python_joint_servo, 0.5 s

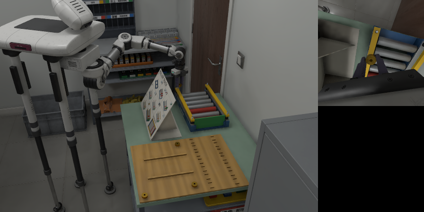R joints -88 109 103 88 -110 -78 -144, 640 397 164, 0 0 -100, 54 84 1, 28. Torso joints 674. Base. Camera 1137 -1371 1169, -29 79 -54, 94 33 -2
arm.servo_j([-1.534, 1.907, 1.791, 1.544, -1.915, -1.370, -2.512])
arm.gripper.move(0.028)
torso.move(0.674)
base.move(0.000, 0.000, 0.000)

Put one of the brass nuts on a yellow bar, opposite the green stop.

arm.servo_j([-1.599, 1.903, 1.822, 1.444, -1.929, -1.375, -2.572])
arm.gripper.move(0.019)
